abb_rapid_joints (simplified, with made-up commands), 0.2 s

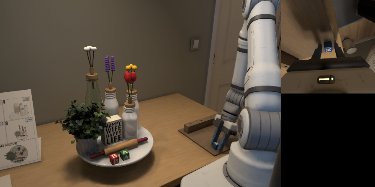R joints 44 33 139 37 26 -152, 307 -157 27, 3 35 -94, -95 31 9, 42. Torso joints 561. Base. Camera -209 559 591, 79 -49 -37, -53 -85 0
MoveAbsJ [44.3,32.7,139.3,37.5,26.4,-151.8], v10, fine, tool0;
g_MoveTo 42.1;
Set_torso [560.5];
Set_base [0.0,0.0,0.0];

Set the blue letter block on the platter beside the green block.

MoveAbsJ [44.3,32.7,139.2,37.3,26.5,-151.6], v10, fine, tool0;
g_MoveTo 16.1;
Set_base [-0.1,0.0,0.0];
